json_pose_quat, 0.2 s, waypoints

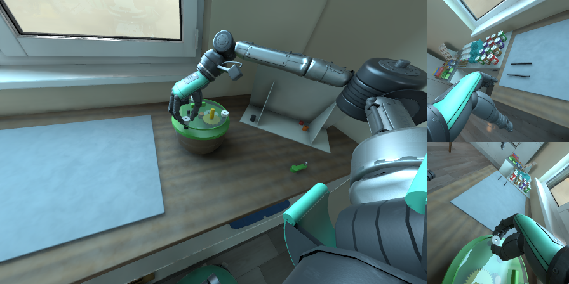R 515 -230 155, -1 3 -100, 22 98 2, 17, tips 14 31 124, 24 63 125, 6 63 124, -10 41 58, -21 41 52. L 388 428 212, 0 0 -100, -86 -51 0, 96, tips 15 12 123, 21 -106 124, 4 -106 125, -13 -107 122, -28 -104 102. Base. Head -35 35. Camera 161 -51 448, 54 -47 -70, -56 -82 12
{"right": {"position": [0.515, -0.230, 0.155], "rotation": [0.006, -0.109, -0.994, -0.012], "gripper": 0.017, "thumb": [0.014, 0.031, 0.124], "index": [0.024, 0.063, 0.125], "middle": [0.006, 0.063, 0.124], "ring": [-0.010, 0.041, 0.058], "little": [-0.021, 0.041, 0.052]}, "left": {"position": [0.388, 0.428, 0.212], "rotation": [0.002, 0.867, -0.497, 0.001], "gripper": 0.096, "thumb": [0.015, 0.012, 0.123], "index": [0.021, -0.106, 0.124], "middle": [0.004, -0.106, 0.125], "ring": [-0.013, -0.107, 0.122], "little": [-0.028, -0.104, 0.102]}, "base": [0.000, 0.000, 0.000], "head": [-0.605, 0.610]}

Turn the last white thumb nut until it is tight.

{"right": {"position": [0.516, -0.227, 0.154], "rotation": [0.002, -0.327, -0.945, -0.017], "gripper": 0.002, "thumb": [0.018, 0.049, 0.118], "index": [0.022, 0.054, 0.122], "middle": [0.006, 0.057, 0.122], "ring": [-0.010, 0.042, 0.056], "little": [-0.021, 0.041, 0.051]}, "left": {"position": [0.389, 0.428, 0.212]}}
